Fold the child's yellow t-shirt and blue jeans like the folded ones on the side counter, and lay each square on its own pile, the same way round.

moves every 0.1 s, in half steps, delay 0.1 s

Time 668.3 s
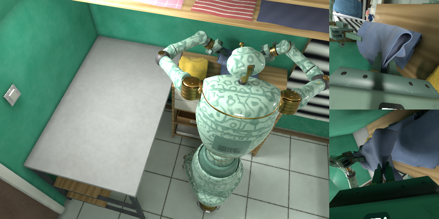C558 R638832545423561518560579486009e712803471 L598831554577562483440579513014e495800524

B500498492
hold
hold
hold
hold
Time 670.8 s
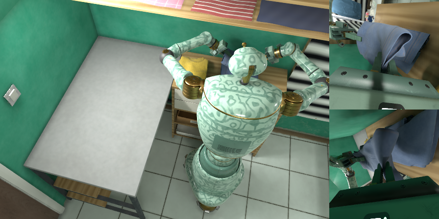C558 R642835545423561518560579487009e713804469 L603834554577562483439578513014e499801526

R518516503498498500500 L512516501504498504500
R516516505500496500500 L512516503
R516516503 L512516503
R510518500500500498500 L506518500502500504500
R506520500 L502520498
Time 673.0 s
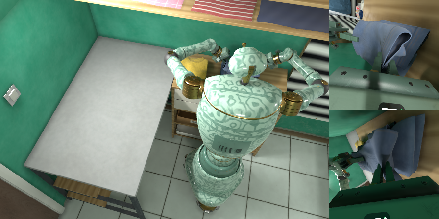C558 R647852546425564515563577488009e710810470 L606851554571569485432572513014e505806527

R502510498 L498508500502500504500
R502510498 L498510500
R502510498 L498510500502502502500
R502510500498502498500 L498510500502502502500
R502510500 L498508500502500504500
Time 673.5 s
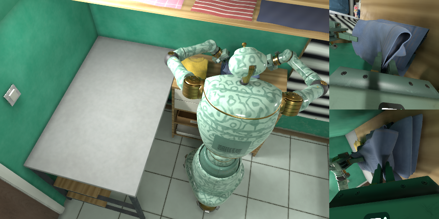C558 R647855546425564515563577488009e710811470 L606854555569570486431571514014e506807527

R502510498 L498510498
R502510498 L498510498
R502512498 L498510500502500504500
R502512498 L498510500
R502512498 L498510500
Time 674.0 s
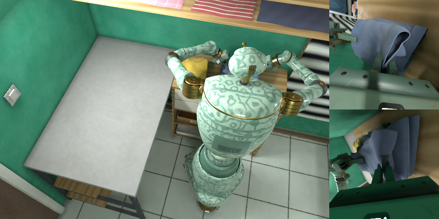C558 R647858546425564515563576487009e709813470 L606857555568572486429569514014e507808527

R502510498 L498512498502500502500
R502510498 L496512500502500504500
R502512498 L496510500
R502512498 L498510500502502504500
R504512500 L498512500
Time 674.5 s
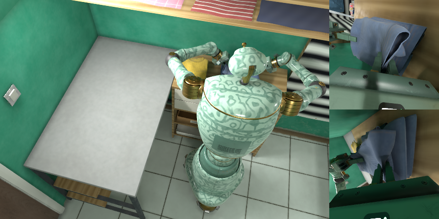C558 R647861546425564515563577487009e709814470 L606860555567573487428568515014e507809527

L498510500
R500498500500500500500 L500498500500500500500
R500498498
hold
hold
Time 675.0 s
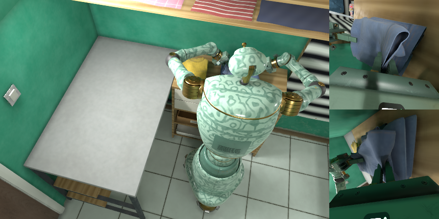C558 R647861547425564516563577487009e708814470 L606860555567573486428568515014e508809527

hold
hold
R504500498498500498500 L496500502502500502505
R506500496498500498506 L494498502502498502510
R506500496 L494498502500498502505
R502498498498500498507 L496496500500500500505
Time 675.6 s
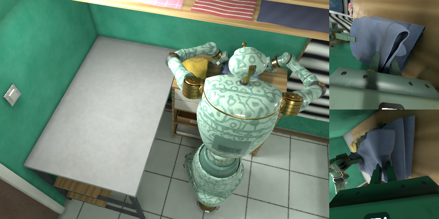C558 R648861546425565515563576487015e709814469 L605860555566574487428567515021e507808527

R502498498 L496496500500500500500
R500498498500500500503 L496496500500500500513
R504496498 L494496502
R508494498500500500504 L492494502500500500518
R510494496 L490494502
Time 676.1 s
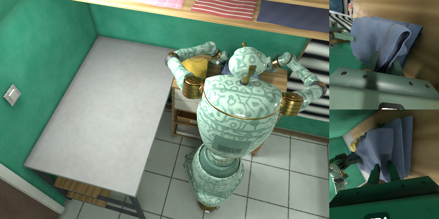C558 R649861546426565515564576486029e709813469 L604859555566574487428567515039e506808526

R510494496500500500503 L490494500500500500504
R510494496 L490494500
R510496496500500500504 L490494502500500500505
R510496496 L490494502
R510494498500500500503 L488494501
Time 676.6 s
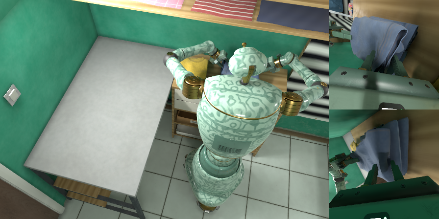C558 R652859545426565515564576486036e711812468 L601858556566574487428567515048e504807526

R510492498 L488494501500500502500
R512492497500500498500 L486494501500500502505
R512492495 L484492501500500502500
R512490495500500498505 L484492503502500502500
R512490497 L484492503502500504500
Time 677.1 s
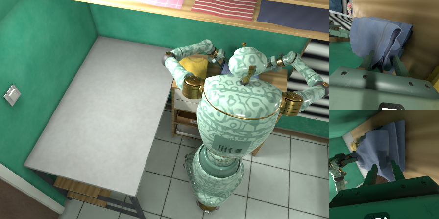C558 R655857545426566515564575486044e712810467 L597856557565575487427566515053e501806525

R512492497500500498503 L486492501500500504504
R512490497 L486492501500500502500
R514490497500498498503 L484492501500500502503
R514490497 L484492501
R512488497498500498500 L486490501502500504500
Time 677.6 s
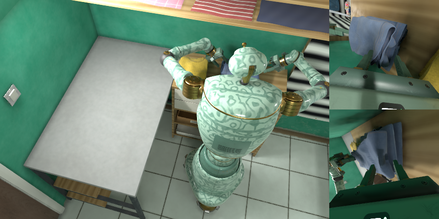C558 R659855544427567514566574487050e713809466 L593854557563577487425564515060e499804525

R510474496498500494500 L488476501502500508500
R506458496498500492505 L492460502502500510505
R504452496498500492500 L494454500504500510500
R506450496498500492500 L494454500503500512500
R506450498498500490500 L494454502501500512500
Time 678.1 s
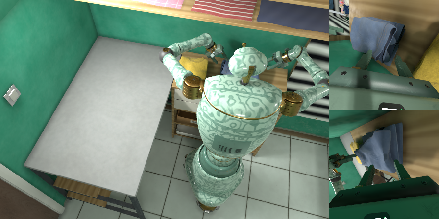C558 R661843543433573513571569485055e715802466 L591843558555583490419556516065e498796526

R506450498498500490505 L494454500501502512505
R506452496498500492500 L494454500502502510500
R504454496498500492500 L496456500502500510500
R502472498 L498474500
L498490498
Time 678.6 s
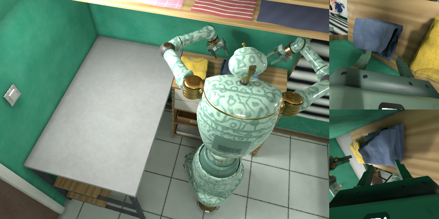C558 R662833543438577513575564484060e716795467 L590833558548587491415549517070e500788528

R500498500
hold
hold
hold
L506502498506512500496
L510502496514524501493
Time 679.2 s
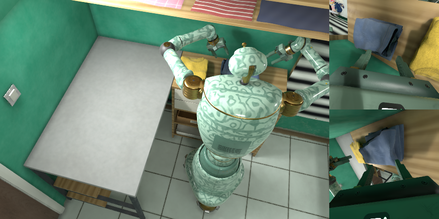C558 R663833543437577513575564484060e716795467 L589833558548587490415549518070e501788528

L512502497516528501500
L512502495514526501496
L510504494514526501500
L510504494514528501496
L512504497514528501500
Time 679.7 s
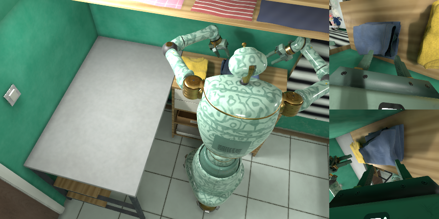C558 R663833543437577513575564484060e716795467 L593834557545589490423544546055e504790529

L512502497514528501497
L510502496514526501500
L510502494516526501496
L512502495516526501500
L512502497514528501497
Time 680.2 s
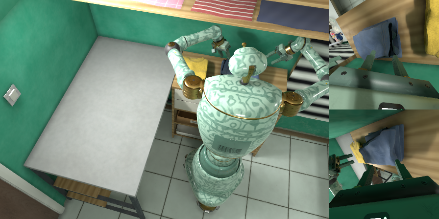C558 R663833543437577513575564484060e716795467 L596835556542590491438535570048e508791531

L510504496514528501500
L510506496514528501496
L512510495514528501500
L512516495512528499497
L512518495512530499500
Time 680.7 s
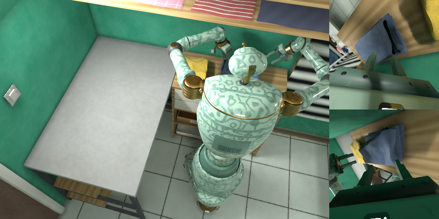C558 R663833543437577513575564484060e716795467 L599838555539592492459525588038e512794532

L510520494514530501496e514508503
L512518495514530501500
L512518497514530501497
L512520497512530501500
L510520496512530501496
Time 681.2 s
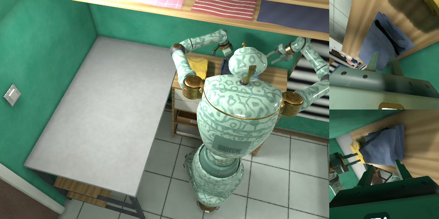C558 R663833543437577513575564484060e716795467 L603843554536593493486513598031e516797532

L512520495514530499500
L512518495514530499497
L512518495512530501500
L510518496512528501500
L506512498508518500500
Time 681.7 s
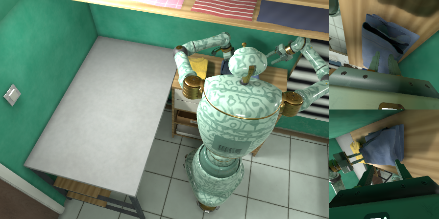C558 R663833543437577513575564484060e716795467 L606849553534594493517501599024e520801532

hold
hold
hold
L500502498
L500508498
L498510498
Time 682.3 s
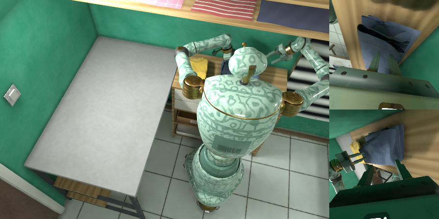C558 R663833543437577513575564484060e716795467 L606850553534594494520500598024e520802532

L498510498
L500510498
L500510500
L500510500
L500510498
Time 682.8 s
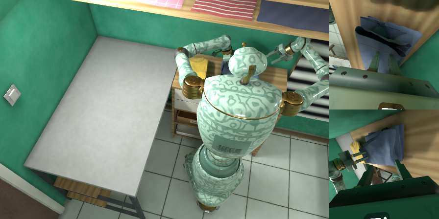C558 R663833543437577513575564484060e716795467 L606853553534594493520500598024e520804531

L500510498
L500510498
L498512498
L498512500
L500510500
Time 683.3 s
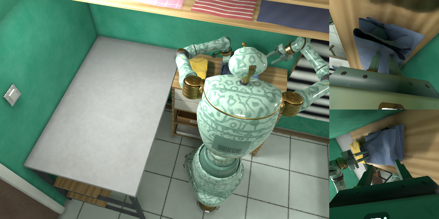C558 R663833543437577513575564484060e716795467 L606857553534594493520500598024e520806531

L500510498
L500512498
L500512500
L500512500
L500514500
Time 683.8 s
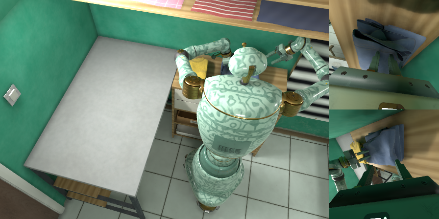C558 R662833543437577513575564484060e716795467 L606859553534594494520500598024e521807531

L500498500
hold
hold
hold
hold
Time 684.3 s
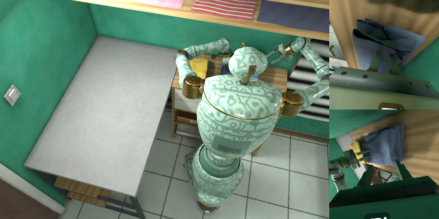C558 R663833543437577513575564484060e716795467 L606859553534594494520500598024e521807531

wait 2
L498504500
L498506500
L498508500
L500508500
L500510500
L498510500
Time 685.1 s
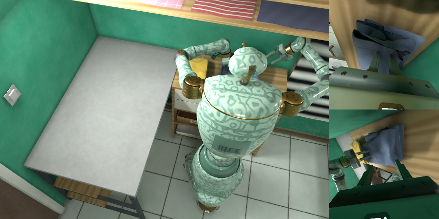C558 R663833543437577513575564484060e716795467 L606860553534594494520499598024e521807530

L498512500
L500514500
L500514500
L500500500
hold
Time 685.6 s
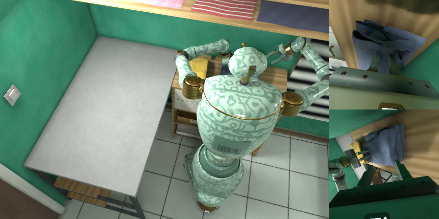C558 R662833543437577513575564484060e716795467 L606860553534594494520499598024e520807530

hold
hold
hold
hold
L498490500498500498497
L496474500498500496500
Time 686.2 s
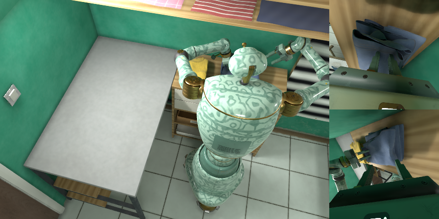C558 R663833543437577513575564484060e716795467 L606859553534594493520500598024e520807531

L494468500498500494500
L494464502498500494497
L494462502498500494500
L492466502498500494497
L482480503498500490500
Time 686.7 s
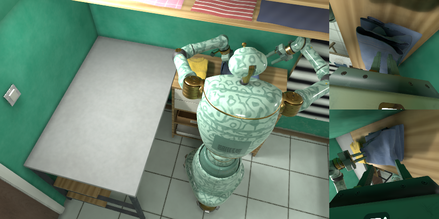C558 R663833543437577513575564484060e716795467 L605850554539592492520500598015e516804531

L472492507497500488497
L466498506497500486500
L468498509497500486497
L468500509497500486500
L470500507497500486500
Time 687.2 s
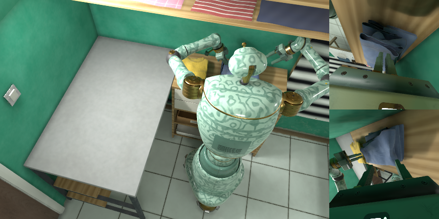C558 R663833543437577513575564484060e716795467 L597849556549586490520500598009e505807527

L476510505499500488500
L484518503498500490500
L488524501498500490500
L488524501496500490491
L490524502496500490500
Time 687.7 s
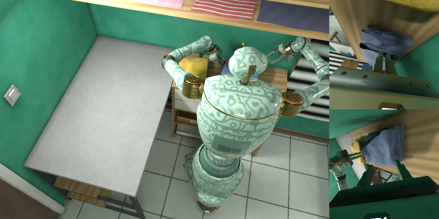C558 R663833543437577513575564484060e716795467 L591853557558580488520500598008e500812522

L490522502498500490500
L494512502
L496504500
hold
hold
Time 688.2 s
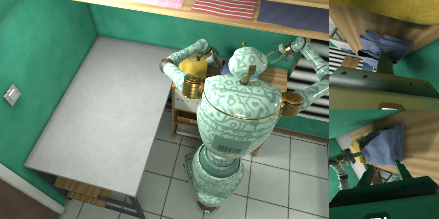C558 R663833543437577513575564484060e716795467 L590857557563577487520501598000e498815520

L500500498
L502504500
L504508500
L506510500
L504510500
L504510500
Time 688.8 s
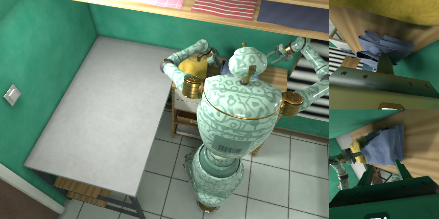C558 R663833543437577513575564484060e716795467 L591859558563577487520501598000e499816520

L504508500
L506508500502500498500
L506508498
L506506498
L508506498
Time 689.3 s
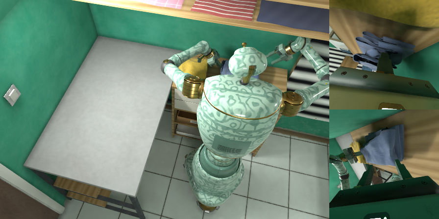C558 R663833543437577513575564484060e716795467 L592861558563576487520500598000e501817520

L508508496
L508508496
L506506496
L506506496
L508506496
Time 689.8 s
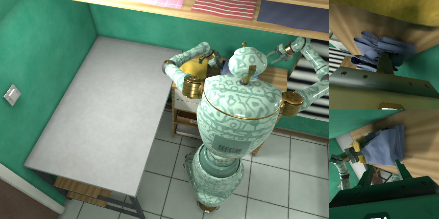C558 R663833543437577513575564484060e716795467 L594863557563576487520500598000e502819520

L508508498
L508506498
hold
L498498500
L498498500
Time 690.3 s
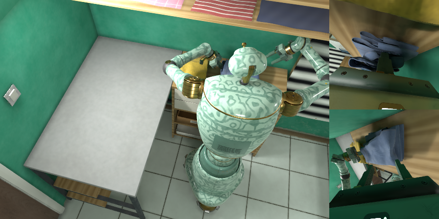C558 R662833543438577513575564484060e716795467 L596865557563576487520500598000e503819520

hold
hold
hold
hold
L500498498500498500510
L500498498500498500511
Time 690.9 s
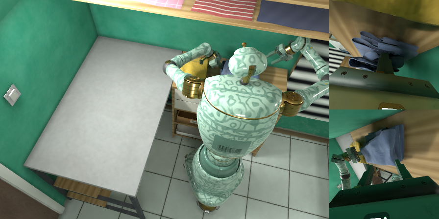C558 R663833543437577513575564484060e716795467 L595864557563576488520500598010e503819520

L500500496
L500500496500500500506
hold
L498498498498500502505
hold
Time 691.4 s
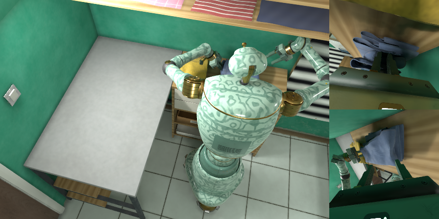C558 R663833543437577513575564484060e716795467 L595864556563577487519500598021e503819520

L500500498500500500505
L500500496
L500500496500500500505
hold
L500500498500500500504
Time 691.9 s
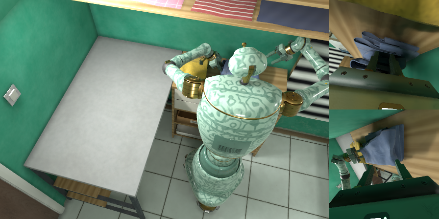C558 R663833543437577513575564484060e716795467 L595865556563577487519501598031e502819520

L500500496
L500500496500500500505
hold
L498500498500502500505
hold
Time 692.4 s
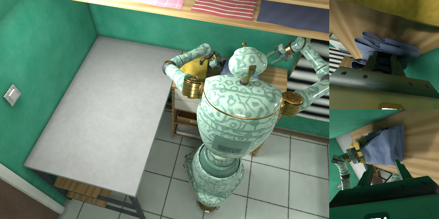C558 R663833543437577513575564484060e716795467 L595865555563577487520500598043e502819520

L500500496500500500505
hold
hold
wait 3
L500498498500500500504
L498498496500500500508
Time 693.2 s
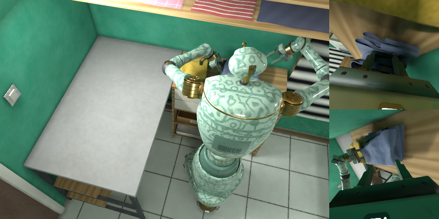C558 R662833543437577513575564484060e716795467 L595865555563577487519500598048e502819520

hold
L498500498500500500504
hold
L498500498500502500505
hold
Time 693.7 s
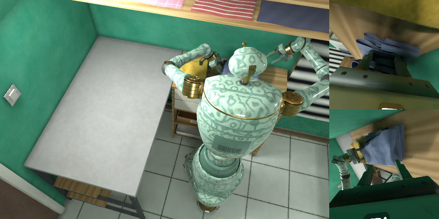C558 R663833543437577513575564484060e716795467 L594865555563577487519500598064e501819520

L498498498500500500504
hold
L498500498500500498504
hold
hold
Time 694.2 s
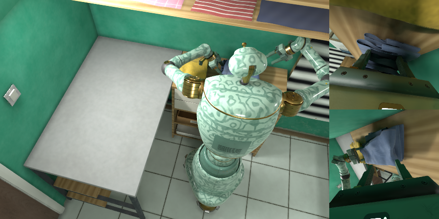C558 R663833543437577513575564484060e716795467 L594865555563576487520500598072e501819519

L500498498
hold
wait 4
L492492502
L486484503
L484478503502500502500
